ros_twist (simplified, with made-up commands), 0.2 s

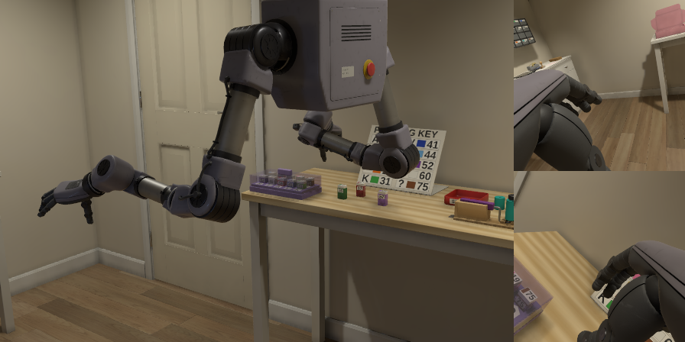R 327 -440 166, 13 -30 -95, 36 -88 32, 50, tips 15 14 124, 23 79 125, 5 79 125, -11 40 66, -27 38 59. L 532 435 123, 48 -8 -87, -72 -60 -34, 96, tips 15 12 123, 26 -105 124, 5 -106 125, -16 -106 122, -40 -102 103. Base. Camera -896 1216 572, 67 -71 -22, -73 -68 -3

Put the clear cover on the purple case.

right_twist: {linear: {x: -0.096, y: -0.006, z: 0.012}, angular: {x: -0.07, y: -0.01, z: 0.13}}
right_gripper: {position: 0.050}
right_thumb: {thumb_x: 0.000, thumb_y: 0.000, thumb_z: 0.000}
right_index: {index_x: 0.000, index_y: 0.000, index_z: 0.000}
right_middle: {middle_x: 0.000, middle_y: 0.000, middle_z: 0.000}
right_ring: {ring_x: 0.000, ring_y: 0.000, ring_z: 0.000}
right_little: {little_x: 0.000, little_y: 0.000, little_z: 0.000}
left_twist: {linear: {x: 0.000, y: 0.000, z: 0.000}, angular: {x: 0.00, y: 0.00, z: 0.00}}
left_gripper: {position: 0.096}
left_thumb: {thumb_x: 0.000, thumb_y: 0.000, thumb_z: 0.000}
left_index: {index_x: 0.000, index_y: 0.000, index_z: 0.000}
left_middle: {middle_x: 0.000, middle_y: 0.000, middle_z: 0.000}
left_ring: {ring_x: 0.000, ring_y: 0.000, ring_z: 0.000}
left_little: {little_x: 0.000, little_y: 0.000, little_z: 0.000}
cmd_vel: {linear: {x: 0.000, y: 0.000}, angular: {z: 0.00}}
